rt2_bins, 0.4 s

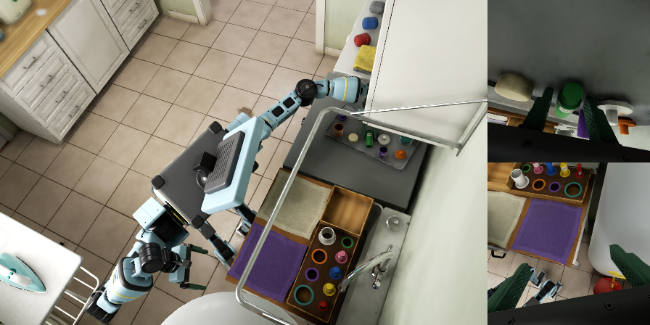R 340 -252 317, 42 40 -82, 69 -73 0, 110. L 381 697 23, 39 -54 -74, 81 59 0, 43. Base. Camera 800 -235 1596, -43 25 -87, 71 68 -16

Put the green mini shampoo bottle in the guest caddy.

0 128 128 128 128 128 128 0 128 128 128 128 128 128 170 128 128 128
